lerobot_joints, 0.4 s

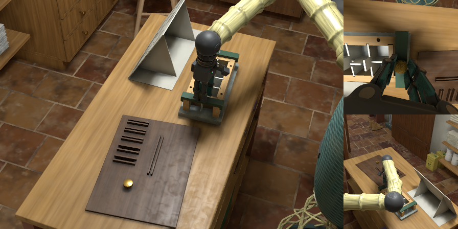R joints 112 50 72 119 102 83 -99, 636 -174 117, 1 0 -100, 24 97 0, 29. Torso joints 528. Camera 344 1178 1415, 20 -67 -72, -95 -31 2
{"j1.pos": 112.2, "j2.pos": 49.7, "j3.pos": 72.1, "j4.pos": 119.2, "j5.pos": 101.6, "j6.pos": 82.6, "j7.pos": -99.3, "grip.pos": 26, "t1.pos": 528.0}

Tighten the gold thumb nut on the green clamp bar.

{"j1.pos": 114.7, "j2.pos": 49.2, "j3.pos": 69.3, "j4.pos": 119.3, "j5.pos": 102.5, "j6.pos": 80.7, "j7.pos": -51.7, "grip.pos": 18, "t1.pos": 527.5}
